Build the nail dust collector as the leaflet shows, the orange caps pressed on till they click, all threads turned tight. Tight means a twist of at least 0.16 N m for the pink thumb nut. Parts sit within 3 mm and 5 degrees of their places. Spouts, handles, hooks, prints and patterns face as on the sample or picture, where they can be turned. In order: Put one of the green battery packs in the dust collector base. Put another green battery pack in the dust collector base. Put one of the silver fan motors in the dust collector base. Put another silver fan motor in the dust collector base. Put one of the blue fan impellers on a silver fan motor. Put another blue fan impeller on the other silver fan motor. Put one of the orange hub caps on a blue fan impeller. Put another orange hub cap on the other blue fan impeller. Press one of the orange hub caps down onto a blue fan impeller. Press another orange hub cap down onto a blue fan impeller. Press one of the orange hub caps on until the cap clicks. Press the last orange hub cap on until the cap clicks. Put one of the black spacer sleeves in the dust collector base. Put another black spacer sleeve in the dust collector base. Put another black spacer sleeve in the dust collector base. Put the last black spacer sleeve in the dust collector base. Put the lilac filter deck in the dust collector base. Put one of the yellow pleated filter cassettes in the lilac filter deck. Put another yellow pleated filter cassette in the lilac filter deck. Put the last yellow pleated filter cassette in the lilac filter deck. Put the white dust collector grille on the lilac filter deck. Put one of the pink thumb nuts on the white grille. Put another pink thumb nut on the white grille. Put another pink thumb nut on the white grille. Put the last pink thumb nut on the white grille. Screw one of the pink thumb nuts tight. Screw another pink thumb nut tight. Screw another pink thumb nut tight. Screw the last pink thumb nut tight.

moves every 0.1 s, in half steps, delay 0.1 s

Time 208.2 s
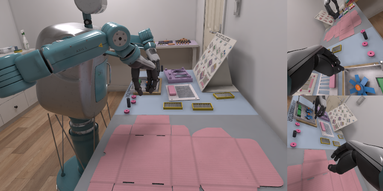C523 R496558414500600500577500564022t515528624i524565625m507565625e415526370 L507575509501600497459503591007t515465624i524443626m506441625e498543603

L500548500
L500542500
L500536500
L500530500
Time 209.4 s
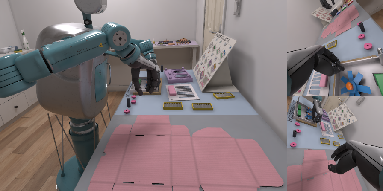C523 R496558414500600500577500564022t515528624i524565625m507565625e415526370 L507588509501600497459503591007t516465624i524443626m506441625e494551604

Lt500501500i500499500
Lt500501500i500498500m500498500
Lt500502500i500498500m500498500
Lt500503500i500497500m500497500
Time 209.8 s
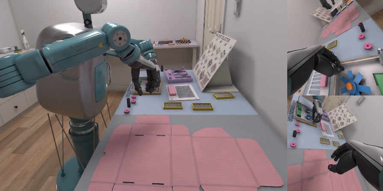C523 R496558414500600500577500564022t515528624i524565625m507565625e415526370 L507588509501600497459503591011t515466625i524441626m506439626e494551604

Lt500507500i500491500m500493500
Li500492500
hold
Li499499500m500499500
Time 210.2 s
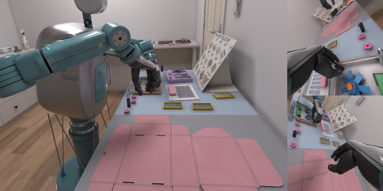C523 R496558414500600500577500564022t515528624i524565625m507565625e415526370 L507588509501600497459503591025t515473625i524433626m506433626e495551604

R499504497t500497500i500503500m500504500 L500496500
R507516481500494500500 L500474500
R515530462500486500500 L499446502
R522544447500478500500 L500420504
